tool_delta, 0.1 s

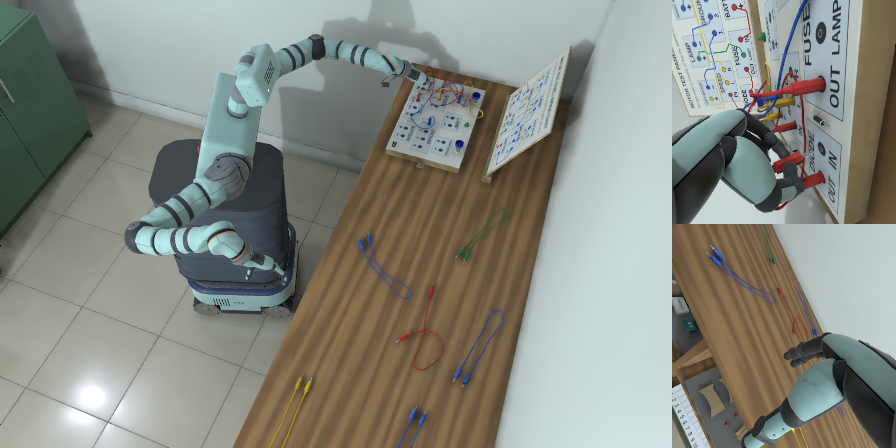R -210 1429 818, -2 99 -15, 100 1 -5, 81, tips 13 -10 103, 18 89 104, 3 90 105. L 323 1553 1758, 41 67 62, -84 2 54, 2, tips 15 -28 91, 16 -46 92, 6 -38 52. Base. Camera 1621, -1 82 57, 100 1 0

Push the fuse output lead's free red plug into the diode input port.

R500500500 L505498508500500500498t503478486i505520483m500500500 B500500500
